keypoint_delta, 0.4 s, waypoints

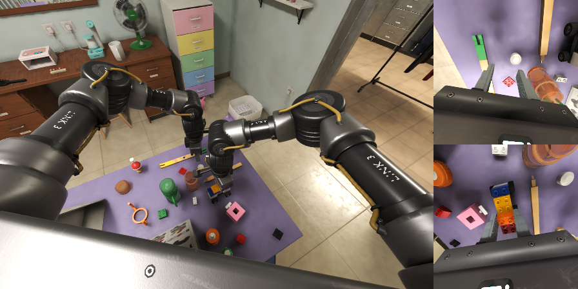R 14 648 287, 0 100 0, -45 0 89, 31. L -89 654 440, 0 100 0, 10 0 -99, 46. Base. Camera 750, 0 80 60, 100 0 0

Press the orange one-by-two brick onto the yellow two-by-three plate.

R500507500486500527513500473 B500500500
